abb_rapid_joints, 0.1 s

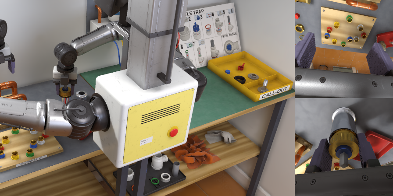R joints 104 4 -105 97 102 -75 120, 438 85 112, 0 0 -100, -50 -87 0, 47. L joints 114 68 -92 113 107 -105 47, 430 359 277, 0 0 -100, 0 -100 0, 94. Torso joints 385. Camera -998 779 1172, 65 -51 -56, -56 -82 11
T_ROB_R: MoveAbsJ [103.9,4.0,-105.3,97.4,102.5,-74.5,119.6], vmax, fine, tool0;
T_ROB_R: g_MoveTo 47.2;
T_ROB_L: MoveAbsJ [114.4,67.5,-91.5,112.6,107.1,-105.4,47.3], vmax, fine, tool0;
T_ROB_L: g_MoveTo 94.0;
Set_torso [385.4];

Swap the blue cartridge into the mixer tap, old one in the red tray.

T_ROB_R: MoveAbsJ [105.3,3.6,-106.8,97.4,103.8,-73.0,132.4], vmax, fine, tool0;
T_ROB_R: g_MoveTo 34.7;
